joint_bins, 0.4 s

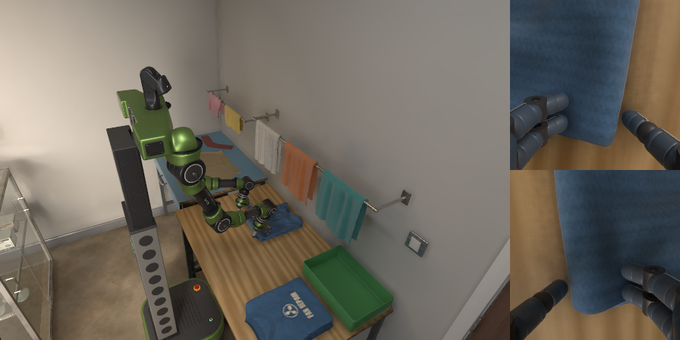R joints -11 15 65 10 -105 8, 527 -102 34, 24 12 -96, 97 1 24, 50, tips 0 -34 146, 12 33 147, -12 33 147. L joints -11 16 65 11 -105 8, 529 103 33, 24 -13 -96, -97 0 -24, 50, tips 0 34 145, 12 -33 147, -12 -33 147. Torso joints 747. Base. Camera -174 -1233 1349, 41 73 -54, 88 -48 3

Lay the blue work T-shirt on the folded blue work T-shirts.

128 128 126 128 130 128 102 128 128 128 128 128 128 128 128 128 128 128 126 128 129 128 101 128 128 128 128 128 128 128 128 128 128 128 128 128
